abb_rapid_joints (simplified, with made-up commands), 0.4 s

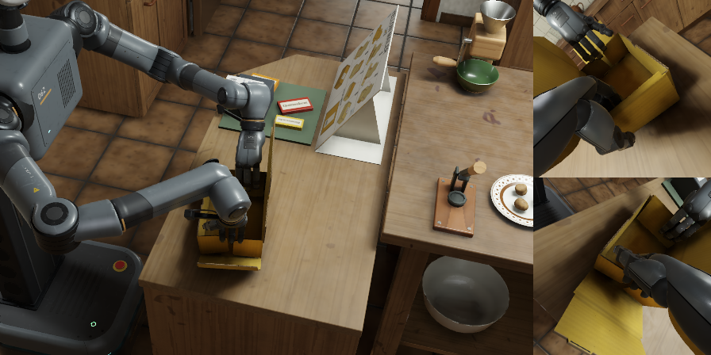R joints 63 56 -59 88 96 -81 -59, 602 -203 873, 8 -32 -94, -17 93 -33, 0, tips 67 95 80, 27 81 105, 6 85 111, -16 79 106. L joints 38 32 -29 96 71 -79 -39, 584 67 847, 4 -1 -100, -14 99 -1, 35, tips 17 -25 124, 26 -77 124, 6 -77 125, -15 -73 121. Torso joints 595. Base. Camera 861 -1195 2179, -12 69 -72, 98 21 4
T_ROB_R: MoveAbsJ [63.2,55.8,-58.6,88.1,95.7,-80.5,-59.3], v10, fine, tool0;
T_ROB_R: g_MoveTo 0.0;
T_ROB_R: Set_thumb [67.0,95.2,79.5];
T_ROB_R: Set_index [27.2,80.9,104.7];
T_ROB_R: Set_middle [5.6,84.7,111.1];
T_ROB_R: Set_ring [-15.8,78.9,105.5];
T_ROB_L: MoveAbsJ [38.1,31.8,-29.4,95.8,70.7,-79.1,-39.0], v10, fine, tool0;
T_ROB_L: g_MoveTo 35.1;
T_ROB_L: Set_thumb [16.6,-25.3,123.7];
T_ROB_L: Set_index [26.3,-77.1,124.1];
T_ROB_L: Set_middle [5.6,-76.7,124.9];
T_ROB_L: Set_ring [-14.9,-73.1,121.4];
Set_torso [595.4];
Set_base [0.0,0.0,0.0];

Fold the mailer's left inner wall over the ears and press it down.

T_ROB_R: MoveAbsJ [63.4,54.7,-59.7,86.8,94.8,-81.0,-59.2], v20, fine, tool0;
T_ROB_R: Set_thumb [66.5,95.7,78.9];
T_ROB_R: Set_index [27.2,82.1,105.2];
T_ROB_R: Set_middle [5.6,84.6,111.2];
T_ROB_R: Set_ring [-15.8,82.0,107.5];
T_ROB_L: MoveAbsJ [37.7,31.5,-29.9,94.8,70.4,-78.4,-39.8], v30, fine, tool0;
T_ROB_L: g_MoveTo 30.7;
T_ROB_L: Set_thumb [16.6,-30.5,123.7];
T_ROB_L: Set_index [26.3,-78.1,125.1];
T_ROB_L: Set_middle [5.6,-76.5,124.9];
T_ROB_L: Set_ring [-14.9,-72.2,121.2];
